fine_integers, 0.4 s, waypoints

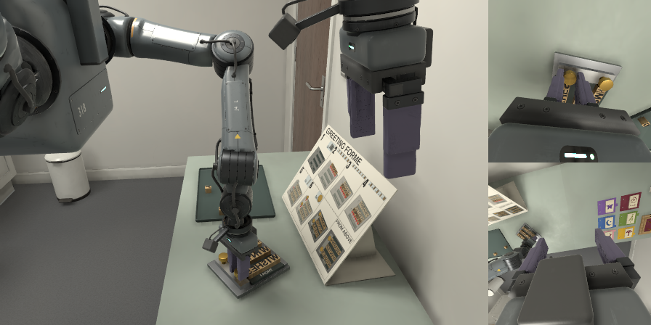R 512 -358 533, 15 -1 -99, -1 -100 1, 94. L 360 -27 51, 0 0 -100, -56 83 0, 24. Base. Camera 348 -714 697, 4 89 -45, 100 -6 -2
51220,-35791,53255,31210,-131,2303,9400,36034,-2710,5109,9138,-30020,20,2448,0,0,0

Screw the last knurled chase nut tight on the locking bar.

51204,-35805,53265,31209,-130,2300,9400,36044,-2724,5120,-506,-31444,38,0,7,-19,0
